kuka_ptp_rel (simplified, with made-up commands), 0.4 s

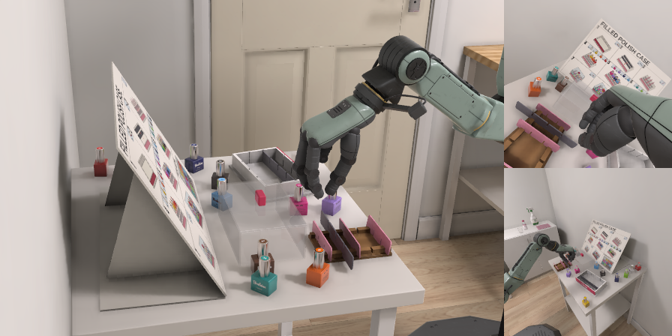R joints -15 -3 128 -10 -85 12, 526 105 87, 7 0 -100, 100 2 7, 6, tips 20 44 148, 31 69 150, 9 69 150, -13 48 79. Torso joints 638. Base. Camera 916 1153 632, -22 -88 -42, -97 23 2

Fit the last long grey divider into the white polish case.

PTP_REL {A1 -4.15, A2 -1.11, A3 -3.69, A4 -3.42, A5 3.86, A6 5.26}
